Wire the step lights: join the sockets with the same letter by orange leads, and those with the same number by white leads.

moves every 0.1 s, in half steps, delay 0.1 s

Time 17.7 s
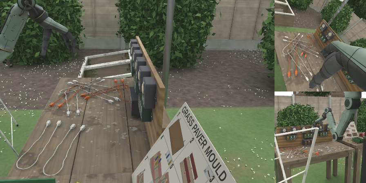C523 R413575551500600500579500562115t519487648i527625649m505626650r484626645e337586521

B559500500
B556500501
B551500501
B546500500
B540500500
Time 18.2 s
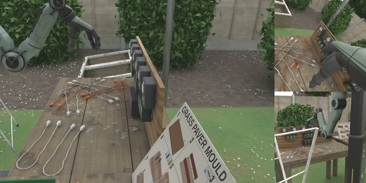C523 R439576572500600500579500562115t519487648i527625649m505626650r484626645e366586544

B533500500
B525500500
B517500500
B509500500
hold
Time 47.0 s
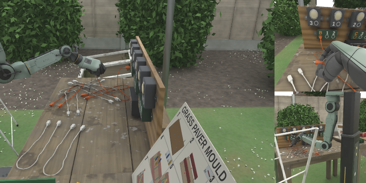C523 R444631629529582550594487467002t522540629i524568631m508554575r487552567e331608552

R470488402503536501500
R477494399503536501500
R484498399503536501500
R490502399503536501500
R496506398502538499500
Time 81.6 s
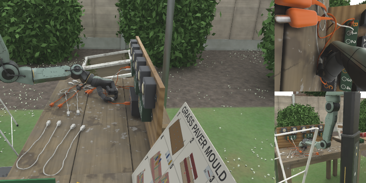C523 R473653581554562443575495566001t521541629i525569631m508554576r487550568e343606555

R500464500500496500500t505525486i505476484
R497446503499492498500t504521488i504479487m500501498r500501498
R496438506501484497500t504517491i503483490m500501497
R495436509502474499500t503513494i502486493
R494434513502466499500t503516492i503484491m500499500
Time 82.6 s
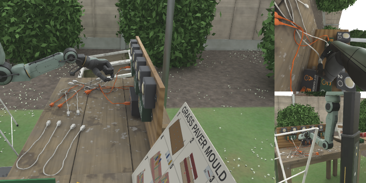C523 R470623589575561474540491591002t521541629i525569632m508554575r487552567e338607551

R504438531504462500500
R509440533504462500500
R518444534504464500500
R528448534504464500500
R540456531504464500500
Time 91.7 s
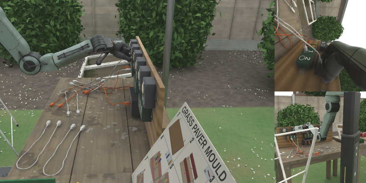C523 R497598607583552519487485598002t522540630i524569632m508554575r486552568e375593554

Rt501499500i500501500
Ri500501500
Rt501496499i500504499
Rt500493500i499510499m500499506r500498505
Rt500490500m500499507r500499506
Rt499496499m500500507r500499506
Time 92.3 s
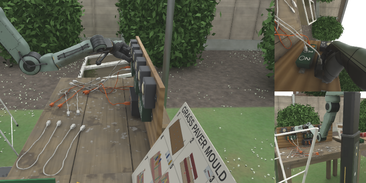C523 R497598607583552519487485598015t523532630i523579631m508553580r486551571e375594554

Rt500500499m500500507r500499506
Rt500503499m500500507r500498505
R496496500r500498505
R484492498m500500503
R471488497
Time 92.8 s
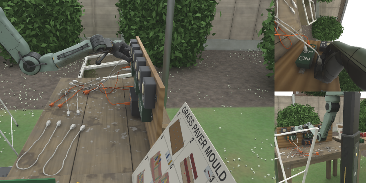C523 R496598607583552519487485598015t522532629i523581631m508553589r486549579e375594554

R458486497500500504500
R452484498498498512500
R447488495496494523500
R447490495495490530500
R445496498494490535500
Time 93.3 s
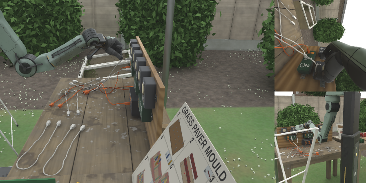C523 R481595606574564521485485598015t523533629i523581631m508553589r486548580e371596553

R445504498492490535500
R445512498491490536500
R446518500491492536500
R449524503492492535500
R451528502491490536500
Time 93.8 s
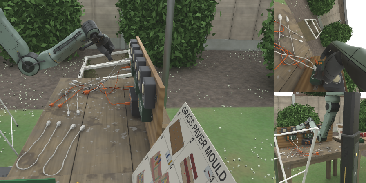C523 R465599606548585521482487597015t523533629i523581631m508553589r486548580e374594554

R454534503490490534500
R457538504490492534500
R459540505488492535500
R461542505488492535500
R463546504487492533500
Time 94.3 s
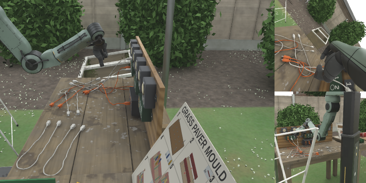C523 R452611607516598514477490597015t523533629i523581631m508553589r486548580e377592556

R465548503486492531500
R465548505486492531500
R468548506485492532500
R470550505485492532500
R472552505485494532500
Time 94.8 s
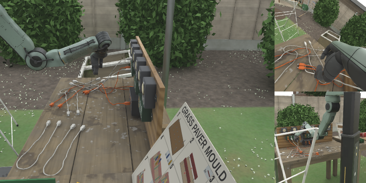C523 R442623607488599502472495596015t523533629i523581631m508553589r486548580e380589559

R474554504484494530500
R476554505483494528500
R476558505484494526500
R483556505488496520500
R488548503
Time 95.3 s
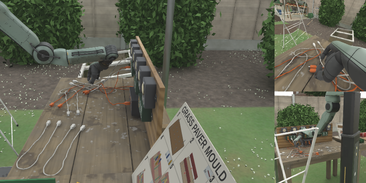C523 R434640608460591485467501594015t523533629i523581631m508553589r486548580e389582565

R494534500498500501500
R496516500
hold
hold
hold
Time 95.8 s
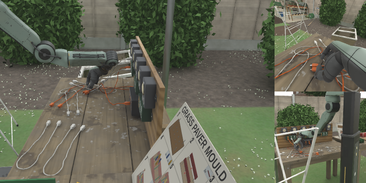C523 R432644608460590484467502594015t523533629i523581631m508553589r486548580e389582565

hold
hold
R487508484506494493500i500499499
R472516466509488486500t500504499i501495498m500500499r500500499
R462522457510486483500t500501500i500498499m500499500r500500501
R464524458510486483500t500503499i500497499r500500499
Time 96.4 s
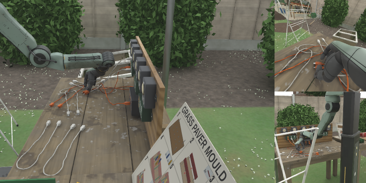C523 R428648602470594487461500592011t523535628i524577630m508553589r486548579e379590561

R474526467508490488500t500508497i501492497m500500497r500500497
R483524479506494493500t500499500i500500501m500501500r501500500
R491520488t500498501m500500501r500500501
R496518495i499505502
R506510504
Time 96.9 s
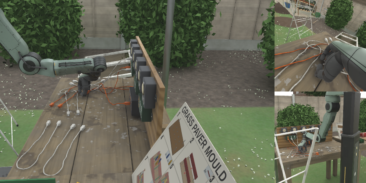C523 R424654597476597490456498590010t523535628i523577630m508552589r487548579e372595557

R517502510
R529498519
R532500522
R532500522499500498500
R526498518
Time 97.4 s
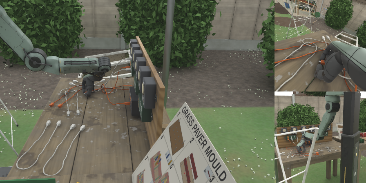C523 R431654602476597490456498590011t523535628i523578630m508552590r486549579e380589561

R518496512
R511496506
R506498504
Ri500501501
hold
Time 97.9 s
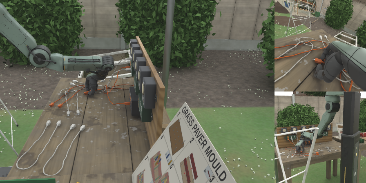C523 R434653604477597490456499590011t523535628i523578630m508552590r486549579e383587562

hold
hold
hold
Rt500503500i500497500
Rt500505501i501495500
Ri501495500
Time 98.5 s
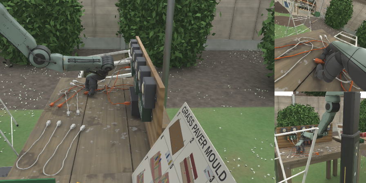C523 R434654604477597490456499590008t523537628i524576631m508552590r486549579e383587562

Rt500503500i501495500
Ri500495500
Ri500495500
Rt500500498i500497498
Rt501510494i502489493m500500497r500500498
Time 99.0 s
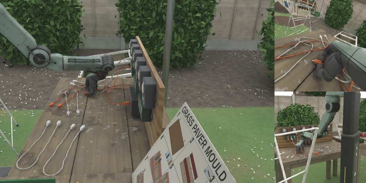C523 R434654603477597490456499590003t522539629i524570631m508552590r486549579e383587562

Rt502520488i504482487m500499496r500500496
Rt503523488i505479487
Rt502521490i504480488m500500496r500500496
Rt502517492i503483491m500500496r500500497
Rt502513494i503487493m500500496r500500497
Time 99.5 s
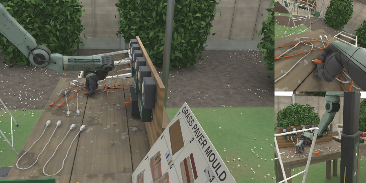C523 R434654603477597490456499590001t522541628i525569631m508552584r486549575e383587562

Rt501510496i501489494m500500496r500501497
Rm500500496r500501497
hold
Rm500501497r500501497
hold
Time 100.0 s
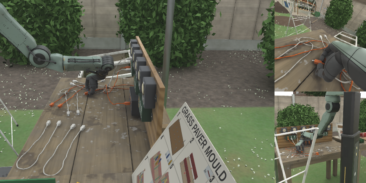C523 R434654603477597490456499590001t522540628i525569631m508552578r486550570e383587562

hold
Rt501511495m500502498r500502498
R500494500
R500480500
R502468499500504500500
R503460497499510503500
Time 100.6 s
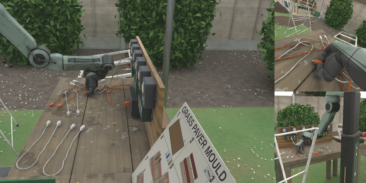C523 R434651604477597490456499590002t522540628i524569631m508554575r486552567e382588561

R505460491499518503500
R507468491500530504500
R507478491500536506500t502513494i503487492
R509480490500538504500t502516492i503484490
R508480488500538504500t503518491i503482489
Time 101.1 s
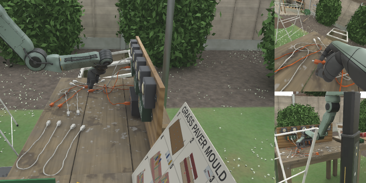C523 R435642602472596496479498598002t523541628i526569631m508554575r486552567e378591557

R509482486500536504500t503520489i502480487
R511484485500536506500t503522487i502478485
R511484485500538506500t504524486i504477484
R511486485501536504500
R513486484501536504500
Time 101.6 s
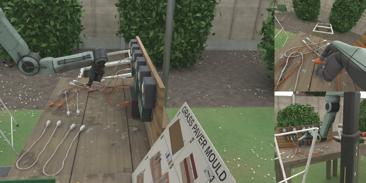C523 R438637598468594507516498599002t522541628i525569631m508554575r486552567e371596552

R513488484501538504500t504522487i505478484
R514488481501538504500t503518490i504481488
R514490481501536504500t503515492i503484490
R514490481501536504500
R512490482503536503500t502511495i503488493m500500499
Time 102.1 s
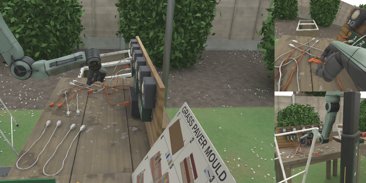C523 R442634594469593519546498589002t523541629i524569631m508554575r486552567e366599549

R515490483503536503500
R514492481503538503500t501510495i501489493
R514492481503538503500m500500501
R514492481503536503500t501511495i501488493
R515492483503536503500
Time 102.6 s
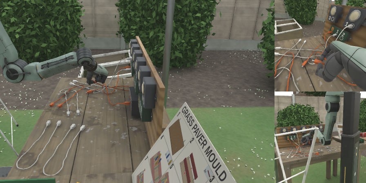C523 R446631589475591533577497564002t523540628i524569631m508554575r486552567e356602546

R515494483505538502500t502511495i502489493
R515494483504538500500
R515494483503536501500
R515494483503536501500
R515494483504538500500
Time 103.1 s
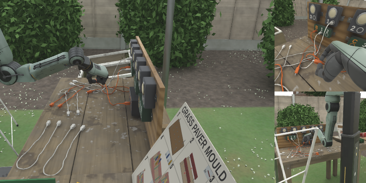C523 R451629585487589544594497533002t523540628i524569631m508554576r486552567e348605546

R515494483504538500500
R515494483504536499500t502513494i503487492
R516496485504536499500t502516492i503484490
R516496485504538499500t502518491i504482489
R516494485504538499500t502514493i501485491m500500499
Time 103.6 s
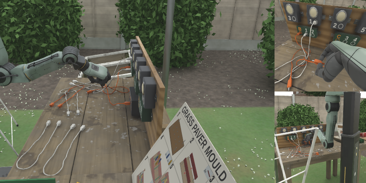C523 R457627581504587549600497498002t523541628i528569631m508554576r486552567e341606546

R516496485504538499500t501513494i499487492
R518496484504538499500t503515492i503484490
R516496487504536499500t503518490i504482488
R516496487504536499500t503521489i505480487m500500501
R516496487504538499500t503523487i505478485
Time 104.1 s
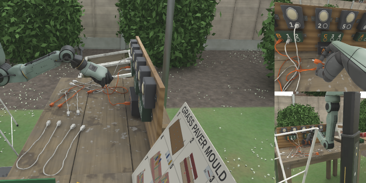C523 R462626577523585548593496463002t524540629i524569631m508554575r486552567e338607548

R519496488505538496500t503524486i505477484
R519496488503538497500
R519498488503538497500
R520498490503536497500
R518496491503536497500
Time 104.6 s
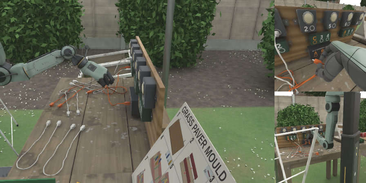C523 R468625573541582540573496432002t524540629i525569631m508554576r486552567e340607550

R518496491502538495500
R520498490500538496500
R520498492501538497500
R521496494503538497500
R521498494500536496500
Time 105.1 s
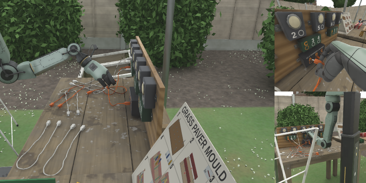C523 R474624569556579524544496410002t524540629i525569631m508554576r486552567e348605555

R521498494500536496500
R521498494500538496500
R522498496500538496500
R525500497500536496500
R529500497500536496500
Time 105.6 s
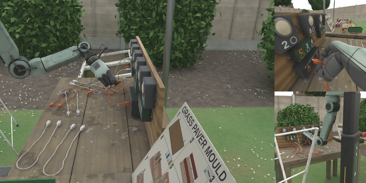C523 R480623567565576503510495401002t524540629i525569631m508554576r486552567e361599562

R533498498499528498500
R540498499500514500500t502522488i504479486
R536498499t501519490i503482488m500500499
Rt501514493i503486491m500500498r500500499
Rt501512494i502488492
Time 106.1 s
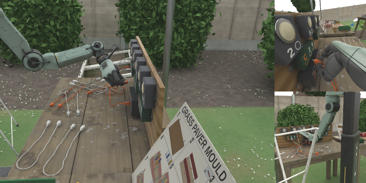C523 R489623566566575492493495400002t523540629i525569631m508554576r486552567e372593567

Rt501510496i499489493m500500499
Rt501510495m500500501r500500501
hold
hold
hold
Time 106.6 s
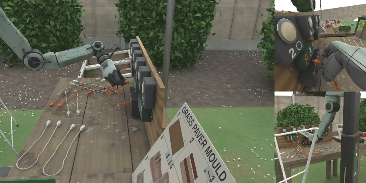C523 R489623566566575492493495400003t523540628i524569630m508555575r486552567e372593567

R500500500
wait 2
R502498499499500503500
R507498502499498513500
R514498503499496524500
R517498504497496529500t502512495
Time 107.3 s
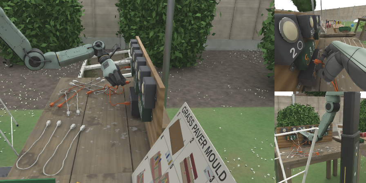C523 R490623566560579492495494400003t523540628i524569630m508555575r486552567e376590568

R516498502497496529500
R513498501498496518500i502488493
R511498500
R507498502t501511495i502489494
R507496502500500500500
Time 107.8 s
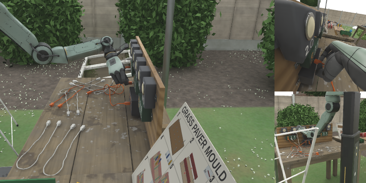C523 R493623567547588492499492400003t523540629i524569630m508555575r486552567e383585570

R509494501t501512494i502488493
R511492500t502515493i503486491
R509494501t503517492i504483490
Rt504520490i504481488
Rt505522489i505479486
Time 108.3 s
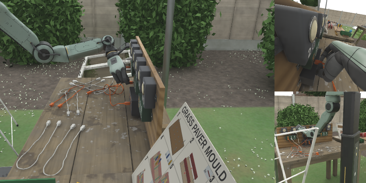C523 R494622567546588492499492400002t522540628i524569631m508555575r486552567e385583570

Rt505524487i505477484
hold
R507498502
R508498503
R510498505
R510498505
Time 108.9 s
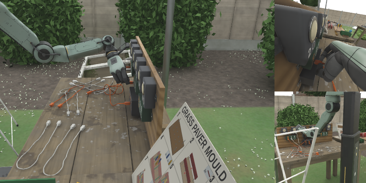C523 R495622567546588492499492400002t522541628i525569631m508555575r486552567e385583570

R510498505
R510500503
hold
hold
hold
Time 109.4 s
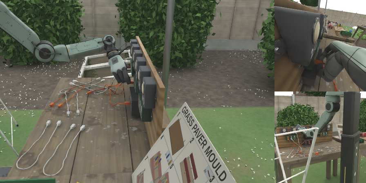C523 R496621567547588492499492400002t522541628i525569631m508555575r486552567e386582571

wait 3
R501500502
R499502503
R496504501500498496500
R496506500500496489500t505522488i505478485
R496504500501496491500t504518491i504482488m500500499r500500499
